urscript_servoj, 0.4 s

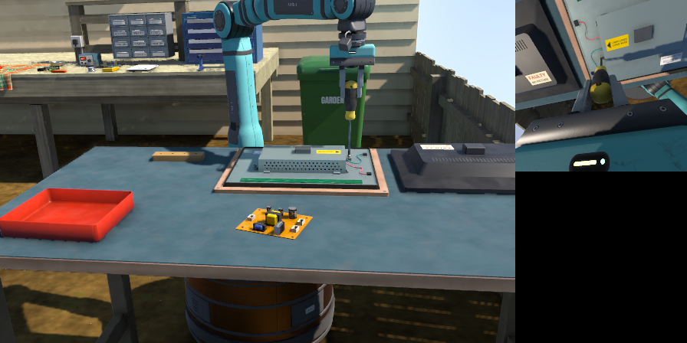R joints -42 -11 101 1 91 -136, 412 321 1054, -2 0 -100, -3 -100 0, 31. Base. Camera 1706 240 1296, -93 -12 -33, -12 99 -4
servoj([-0.7341, -0.1978, 1.7653, 0.0128, 1.5813, -2.3737])
rq_move(184)
set_base([0.000, 0.000, 0.0000])

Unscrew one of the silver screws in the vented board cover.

servoj([-0.7432, -0.1931, 1.7634, -0.0019, 1.5882, -2.9211])
rq_move(255)
